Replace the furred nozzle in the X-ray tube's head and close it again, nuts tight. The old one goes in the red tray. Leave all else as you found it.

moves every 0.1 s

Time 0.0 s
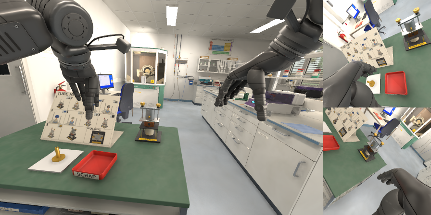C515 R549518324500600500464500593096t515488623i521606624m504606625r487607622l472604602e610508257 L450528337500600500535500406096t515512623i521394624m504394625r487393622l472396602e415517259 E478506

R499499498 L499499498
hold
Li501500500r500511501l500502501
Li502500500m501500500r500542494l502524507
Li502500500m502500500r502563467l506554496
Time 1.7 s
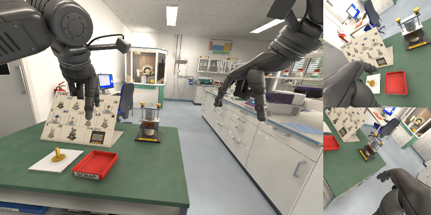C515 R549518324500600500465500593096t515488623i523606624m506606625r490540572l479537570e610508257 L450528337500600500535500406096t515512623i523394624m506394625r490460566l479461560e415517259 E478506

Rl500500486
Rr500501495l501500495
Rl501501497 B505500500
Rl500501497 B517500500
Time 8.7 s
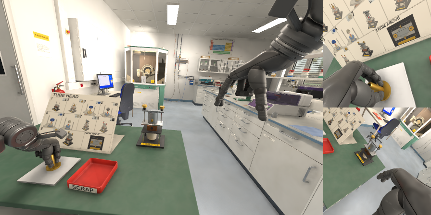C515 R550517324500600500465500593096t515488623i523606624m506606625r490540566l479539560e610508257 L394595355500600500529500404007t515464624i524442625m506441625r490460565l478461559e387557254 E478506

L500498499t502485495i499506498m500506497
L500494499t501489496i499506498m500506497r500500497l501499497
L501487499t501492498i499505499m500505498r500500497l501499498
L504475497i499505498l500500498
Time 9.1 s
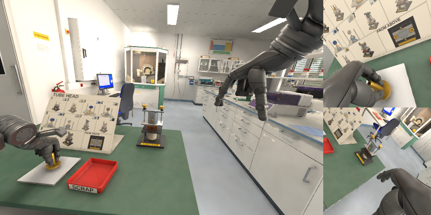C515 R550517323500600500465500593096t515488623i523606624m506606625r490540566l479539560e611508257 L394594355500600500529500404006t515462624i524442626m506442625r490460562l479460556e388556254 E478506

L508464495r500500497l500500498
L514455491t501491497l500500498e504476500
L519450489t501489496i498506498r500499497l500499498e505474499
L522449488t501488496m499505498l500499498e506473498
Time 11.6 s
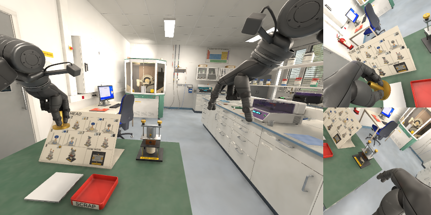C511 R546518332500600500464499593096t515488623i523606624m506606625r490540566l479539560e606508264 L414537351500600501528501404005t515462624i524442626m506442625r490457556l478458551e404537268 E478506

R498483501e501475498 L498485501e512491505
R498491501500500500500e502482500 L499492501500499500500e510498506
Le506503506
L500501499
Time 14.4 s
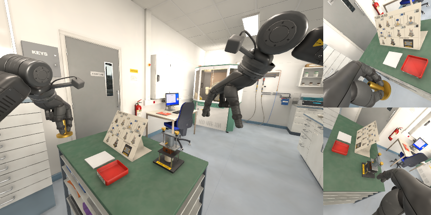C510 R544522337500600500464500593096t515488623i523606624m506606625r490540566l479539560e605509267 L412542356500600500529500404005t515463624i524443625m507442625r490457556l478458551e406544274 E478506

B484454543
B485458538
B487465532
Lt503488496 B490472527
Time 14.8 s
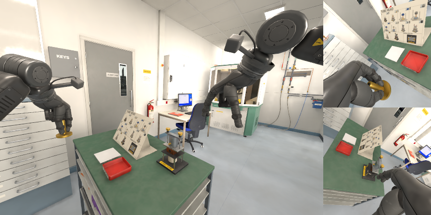C510 R544522336500600500464500593096t515488623i523606624m506606625r490540566l479539560e606509268 L412542355500600500529500404005t515463624i524443625m507442625r490457556l478458551e406544273 E478506

B492479520
B494485514
B497492507
hold
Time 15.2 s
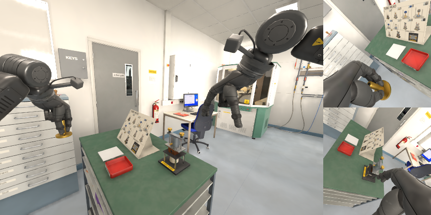C510 R544522336500600500464500593096t515488623i523606624m506606625r490540566l479539560e604509267 L412542355500600500529500404005t516463624i525443625m507442625r490457556l478458551e405544274 E478506

B501497501
B501494502
B501489503
B501486504
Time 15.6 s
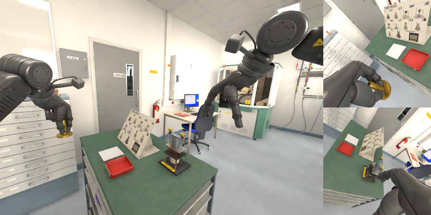C510 R544522337500600500464500593096t515488623i523606624m506606625r490540566l479539560e606509267 L412542356500600500529500404005t516463624i525443625m507442625r490457556l478458551e407544274 E478506

B501482506
B501479507
B502475508
B503473508
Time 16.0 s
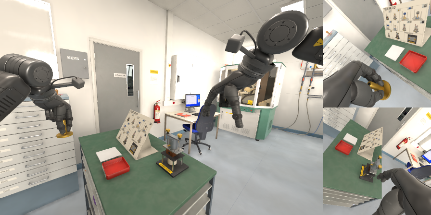C510 R544522337500600500464500593096t515488623i523606624m506606625r490540566l479539560e606509267 L412542356500600500529500404005t516463624i525443625m507442625r490457556l478458551e406544274 E478506

B503470509
B503467510
B503463512
B504461513
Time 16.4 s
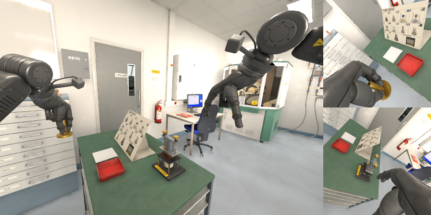C510 R544522337500600500464500593096t515488623i523606624m506606625r490540566l479539560e606509267 L412542356500600500529500404005t516463624i525443625m507442625r490457556l478458551e407544274 E478506

B504457513
B504455513
B505452515
B505450516
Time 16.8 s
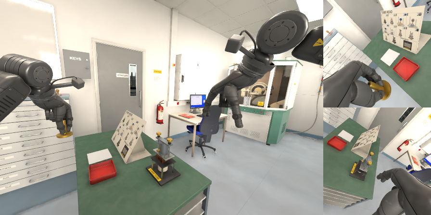C510 R544522337500600500464500593096t515488623i523606624m506606625r490540566l479539560e606509267 L412542356500600500529500404005t516463624i525443625m507442625r490457556l478458551e406544274 E478506

B505448516
B505446517
B506443518
B506441518
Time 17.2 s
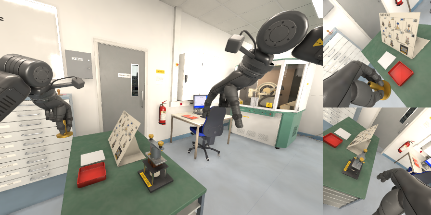C510 R544522337500600500464500593096t515488623i523606624m506606625r490540566l479539560e605509267 L412542356500600500529500404005t516463624i525443625m507442625r490457556l478458551e406544274 E478506

B506439519
B506439519
B506437520
B507435520
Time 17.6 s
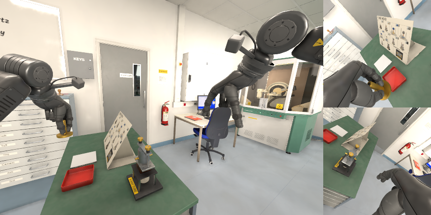C510 R544522337500600500464500593096t515488623i523606624m506606625r490540566l479539560e605509267 L412542356500600500529500404005t516463624i525443625m507442625r490457556l478458551e406544274 E478506

B507434521
B507433521
B507432521
B507432521
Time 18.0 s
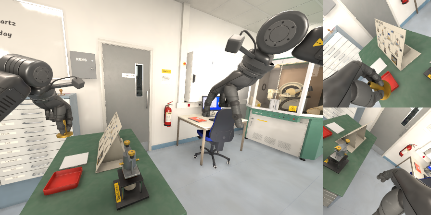C510 R544522337500600500464500593096t515488623i523606624m506606625r490540566l479539560e609509270 L412542356500600500529500404005t516463624i525443625m507442625r490457556l478458551e409544275 E478506

B507433521
B507431522
B507430522
B507431522
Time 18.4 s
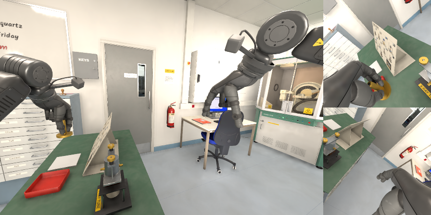C510 R544522337500600500464500593096t515488623i523606624m506606625r490540566l479539560e609509270 L412542356500600500529500404005t516463624i525443625m507442625r490457556l478458551e409544275 E478506

B507432521
B507432521
B507434520
B507433521
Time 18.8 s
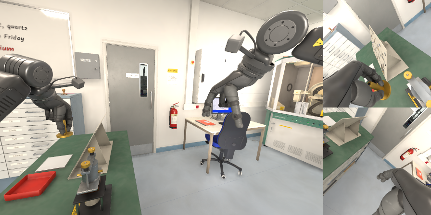C510 R544522337500600500464500593096t515488623i523606624m506606625r490540566l479539560e605509267 L412542356500600500529500404005t516463624i525443625m507442625r490457556l478458551e406544274 E478506

B506435520
B506435521
B506437520
B506439519
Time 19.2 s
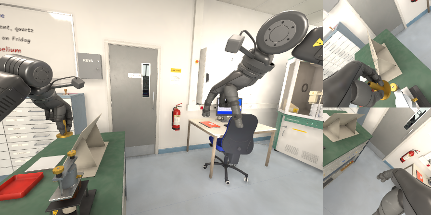C510 R544522337500600500464500593096t515488623i523606624m506606625r490540566l479539560e605509267 L412542356500600500529500404005t516463624i525443625m507442625r490457556l478458551e406544274 E478506

B506441518
B506442518
B506444518
B505446517
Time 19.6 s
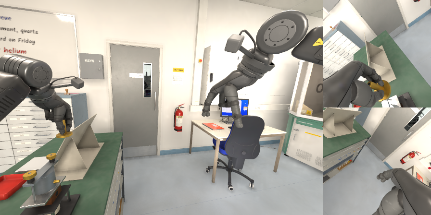C510 R544522337500600500464500593096t515488623i523606624m506606625r490540566l479539560e605509267 L412542356500600500529500404005t516463624i525443625m507442625r490457556l478458551e406544274 E478506

B505448516
B505451515
B505453515
B504456514
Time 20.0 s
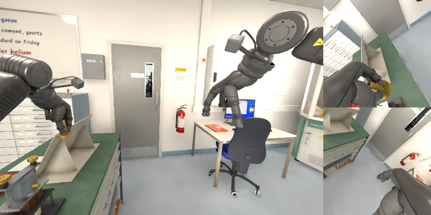C510 R544522336500600500464500593096t515488623i523606624m506606625r490540566l479539560e605509267 L412542355500600500529500404005t516463624i525443625m507442625r490457556l478458551e405544274 E478506

B504458513
B504461512
B503464511
B503467510
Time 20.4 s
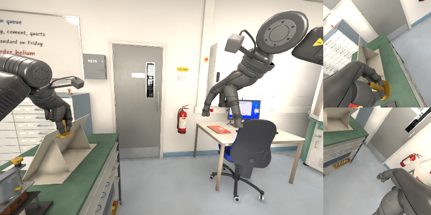C510 R544522336500600500464500593096t515488623i523606624m506606625r490540566l479539560e606509268 L412542355500600500529500404005t516463624i525443625m507442625r490457556l478458551e407544274 E478506

B503471509
B502474508
Lt502489497i497508497 B502477507
B502480507
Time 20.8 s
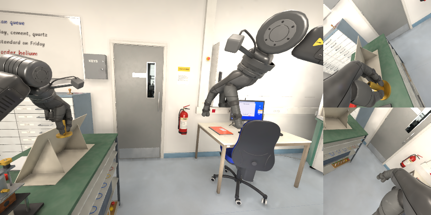C510 R544522336500600500464500593096t515488623i523606624m506606625r490540566l479539560e606509268 L412542355500600500529500404005t516463624i524443625m507442625r490457556l478458551e406544274 E478506

B501484505
B501487504
B501490503
B501494502
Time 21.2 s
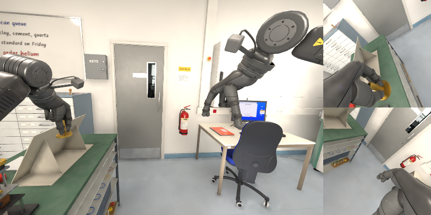C510 R544522336500600500464500593096t515488623i523606624m506606625r490540566l479539560e605509267 L412542355500600500529500404006t516463625i523443625m507443625r490457556l478458551e405544274 E478506

hold
hold
hold
hold
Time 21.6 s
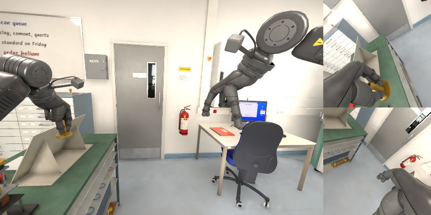C510 R544522336500600500464500593096t515488623i523606624m506606625r490540566l479539560e605509267 L412542355500600500529500404006t516463625i523443625m507443625r490457556l478458551e406544274 E478506

hold
hold
hold
hold
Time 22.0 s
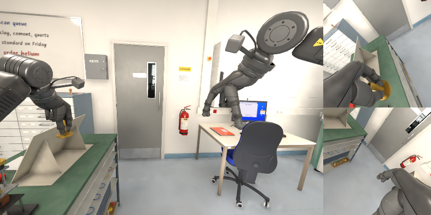C510 R544522337500600500464500593096t515488623i523606624m506606625r490540566l479539560e605509267 L412542356500600500529500404006t516463625i523443625m507443625r490457556l478458551e406544274 E478506

hold
E507505
Lt501488496i499508497m499505498 E529522
E562548
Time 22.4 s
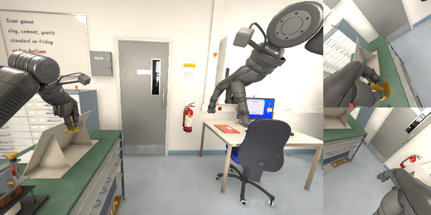C512 R551521334500600500470500595096t515488623i523606624m506606625r490540566l479539560e608508261 L420541360500600500523500403005t515463625i524443625m506443625r490457556l478458551e409543279 E482509

E594572
E614588
E616589
E598576
